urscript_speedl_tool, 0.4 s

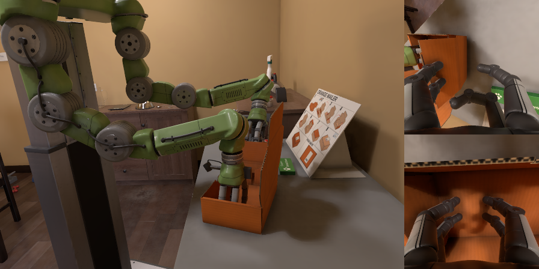R 65 437 682, 0 100 0, 42 -1 91, 40, tips 18 -28 147, 18 28 147, -18 28 147, -18 -27 146. L 172 344 928, -21 85 -48, 35 53 78, 61, tips 18 16 139, 18 -61 146, -18 -61 146, -18 -22 98. Base. Camera 1255, -2 29 96, 100 7 0

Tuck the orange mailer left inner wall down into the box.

speedl(in_tool([0.000, 0.001, 0.000, 0.00, 0.00, 0.00]), a=5) # right
rq_move(167) # right
set_thumb([0.000, 0.000, 0.000]) # right
set_index([0.000, 0.000, 0.000]) # right
set_middle([0.000, 0.000, 0.000]) # right
set_ring([0.000, 0.000, 0.000]) # right
speedl(in_tool([0.002, -0.106, 0.054, -0.13, -0.02, -0.01]), a=5) # left
rq_move(137) # left
set_thumb([0.000, -0.003, -0.003]) # left
set_index([0.000, 0.000, 0.000]) # left
set_middle([0.000, 0.002, 0.003]) # left
set_ring([0.000, 0.000, 0.000]) # left
set_base([0.000, 0.000, 0.000])
